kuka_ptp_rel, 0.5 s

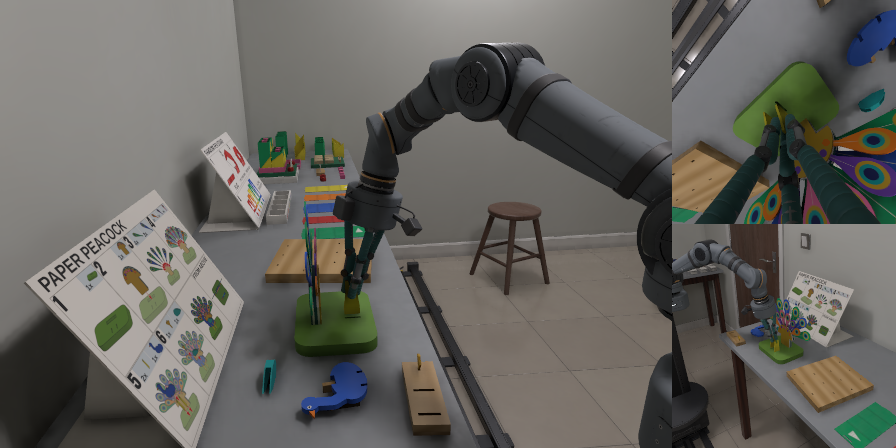R joints -46 16 57 63 -2 64 -87, 581 425 80, -1 24 -97, -100 -2 0, 9. Torso joints 725. Base. Camera -201 463 476, 95 -2 -32, -3 -100 -4

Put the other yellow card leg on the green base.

PTP_REL {A1 -0.42, A2 0.56, A3 0.02, A4 1.35, A5 1.13, A6 -1.87, A7 0.11}
GRIP(6.9)
